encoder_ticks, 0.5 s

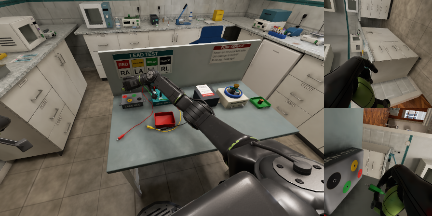R joints 60 15 -35 47 80 -46 -117, 754 -112 108, 84 7 -54, -8 100 -1, 2, tips 18 34 106, 18 57 108, 6 45 63, -10 43 56, -22 42 51. L joints 79 65 -76 119 -146 87 -159, 517 375 201, 18 68 -71, -97 25 0, 47, tips 15 -4 123, 15 -89 124, 6 -43 74, -10 -40 66, -22 -39 59. Torso joints 446. Base. Camera 98 -33 557, 63 -30 -71, -42 -91 0
2730,2215,1647,2588,2956,1526,715,2,18,34,106,18,57,108,6,45,63,-10,43,56,-22,42,51,2952,2789,1188,3401,384,3034,241,47,15,-4,123,15,-89,124,6,-43,74,-10,-40,66,-22,-39,59,446,0,0,2048

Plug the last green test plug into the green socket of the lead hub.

2730,2210,1653,2574,2966,1529,692,1,17,34,104,19,53,107,6,45,64,-10,42,57,-22,42,52,2952,2789,1188,3401,384,3034,241,47,15,-4,123,15,-89,124,6,-43,74,-10,-40,66,-21,-39,59,446,0,0,2048
